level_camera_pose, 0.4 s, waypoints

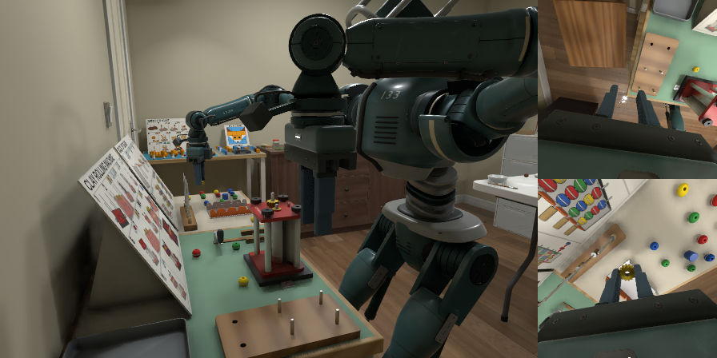R -244 258 1153, 0 100 1, 14 -1 99, 24. L 58 146 412, 0 100 0, -28 0 96, 33. Base. Camera 372, 0 22 98, 100 1 0
R439565538500600501514499599024 L515536353500600500472500596033 B500500500

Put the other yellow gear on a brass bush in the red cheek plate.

R455557510500600501468499595000
